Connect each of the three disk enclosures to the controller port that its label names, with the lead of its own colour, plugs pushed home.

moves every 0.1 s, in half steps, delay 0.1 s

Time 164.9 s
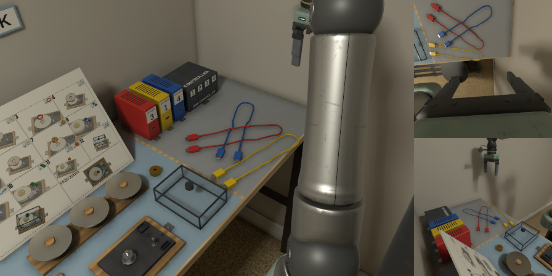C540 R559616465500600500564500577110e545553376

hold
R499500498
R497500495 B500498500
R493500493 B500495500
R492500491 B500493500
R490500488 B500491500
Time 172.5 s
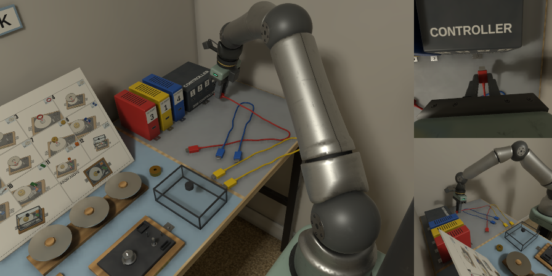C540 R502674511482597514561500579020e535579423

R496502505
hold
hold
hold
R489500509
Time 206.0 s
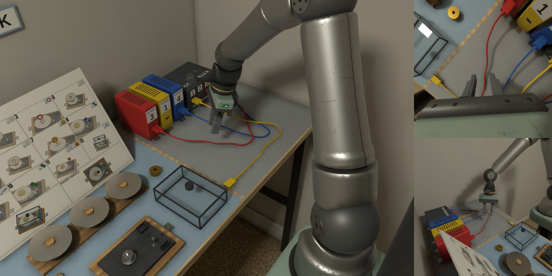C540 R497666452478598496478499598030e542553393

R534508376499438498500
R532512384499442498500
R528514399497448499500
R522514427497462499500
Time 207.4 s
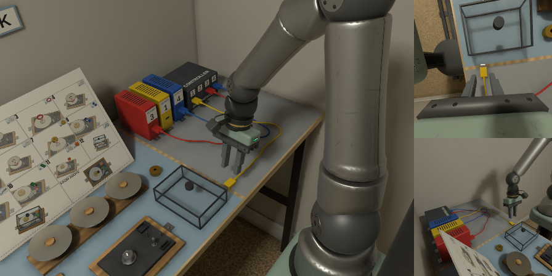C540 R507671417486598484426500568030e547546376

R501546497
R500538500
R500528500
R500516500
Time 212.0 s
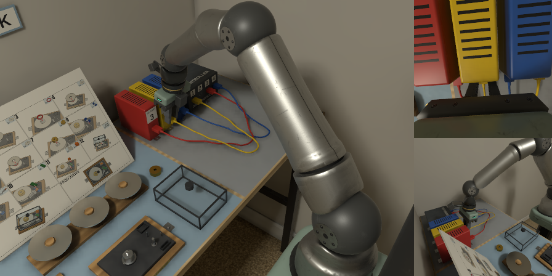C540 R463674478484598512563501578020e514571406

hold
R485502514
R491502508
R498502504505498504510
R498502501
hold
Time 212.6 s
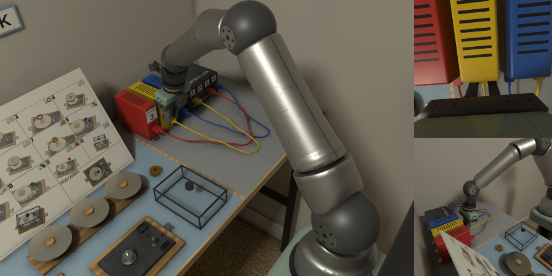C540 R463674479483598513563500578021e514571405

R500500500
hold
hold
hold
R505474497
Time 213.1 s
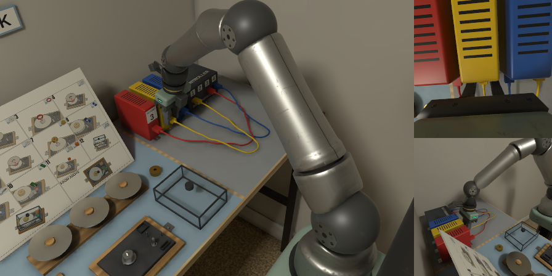C540 R462674479482597514562500578030e515570405

R512444490500500500509
R526422478499500498500
R540416467497500495512
R550414460495500492500
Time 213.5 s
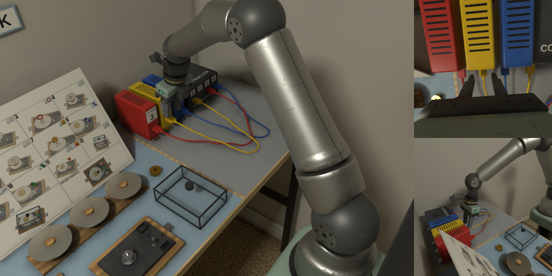C540 R465664476483598514562500578039e518565400

R553416456493500493511
R551422457493500493500
R550428460493500493504
R537446469494500494500
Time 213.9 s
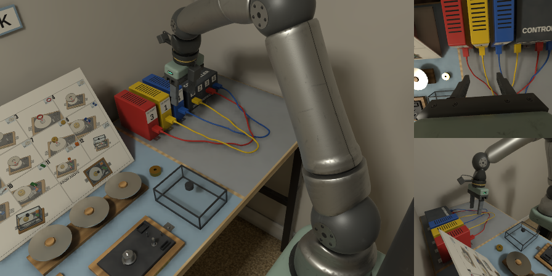C540 R476645467488599510562500578062e527555389

R523466480497500495500
R511484491
hold
hold
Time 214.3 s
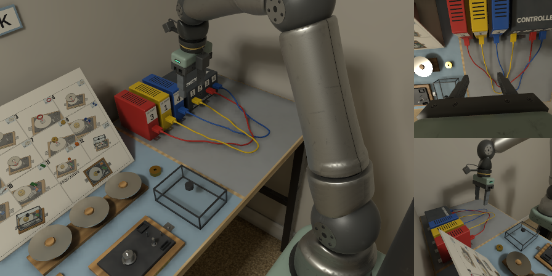C540 R482637462491599507562500578066e531551383

hold
hold
hold
hold
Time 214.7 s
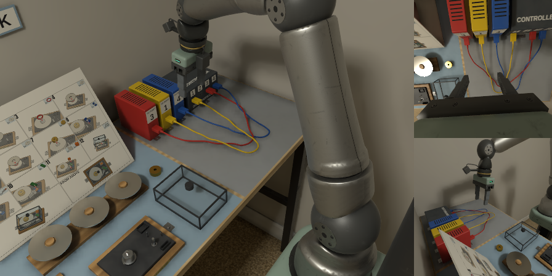C540 R482637462491599507562500578066e531551383

hold
hold
hold
hold
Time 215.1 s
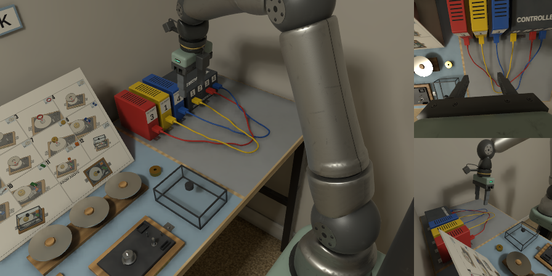C540 R482637462491599507562500578066e531551383

done
